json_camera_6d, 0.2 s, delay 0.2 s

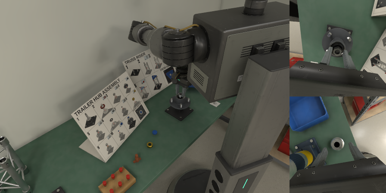R 698 -152 1469, 31 62 72, 56 49 -66, 68. L 210 -20 1204, 4 78 62, -69 -43 59, 34. Base. Camera 885, -4 -78 -62
{"right": {"position": [0.698, -0.152, 1.469], "rotation": [0.766, -0.614, 0.190, 0.561, 0.494, -0.664], "gripper": 0.068}, "left": {"position": [0.210, -0.020, 1.204], "rotation": [-0.725, 0.453, -0.519, -0.687, -0.427, 0.588], "gripper": 0.034}, "base": [0.000, 0.000, 0.000]}

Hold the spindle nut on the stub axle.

{"right": {"position": [0.698, -0.152, 1.469], "rotation": [0.766, -0.614, 0.190, 0.561, 0.495, -0.664], "gripper": 0.068}, "left": {"position": [0.210, -0.020, 1.204], "rotation": [-0.736, 0.445, -0.510, -0.676, -0.434, 0.596], "gripper": 0.020}, "base": [0.000, 0.000, 0.000]}
